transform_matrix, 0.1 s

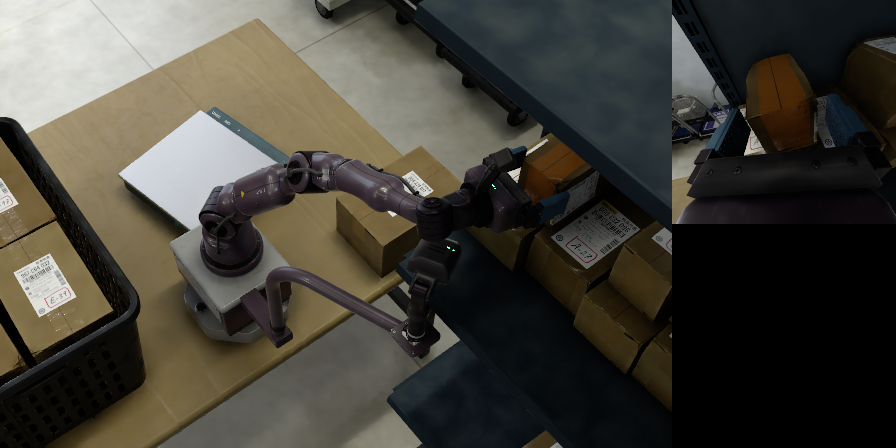R 294 -475 659, 98 -17 -10, -16 -98 7, 94. Camera -426 -961 1693, 34 47 -81, 80 -60 -2
matrix: 0.109 -0.161 0.981 0.294 0.049 -0.985 -0.167 -0.475 0.993 0.067 -0.099 0.659; gripper: 0.094

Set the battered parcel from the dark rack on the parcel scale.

matrix: 0.096 -0.155 0.983 0.311 0.052 -0.986 -0.160 -0.477 0.994 0.067 -0.087 0.655
